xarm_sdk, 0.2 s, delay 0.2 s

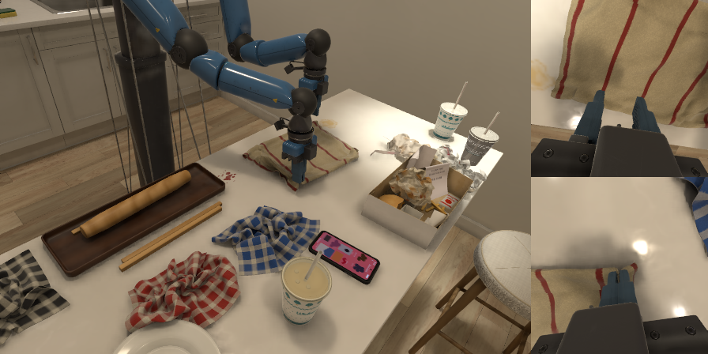R 636 13 954, 14 0 -99, 0 -100 0, 3. L 506 222 1030, 9 0 -100, 0 -100 0, 40. Base. Camera 1043 -650 1560, -49 61 -63, 73 67 9
right.set_servo_cartesian([636.0, 13.1, 954.5, -179.8, -7.9, -0.3])
right.set_gripper_position(28)
left.set_servo_cartesian([505.9, 221.7, 1030.5, 180.0, -5.3, -0.1])
left.set_gripper_position(362)
base.move(0.0, 0.0, 0.0)

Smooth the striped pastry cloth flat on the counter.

right.set_servo_cartesian([635.9, 13.1, 954.6, -179.8, -7.9, -0.3])
right.set_gripper_position(47)
left.set_servo_cartesian([459.8, 185.5, 1031.2, 179.8, -4.0, -0.1])
base.move(0.0, 0.2, 0.0)
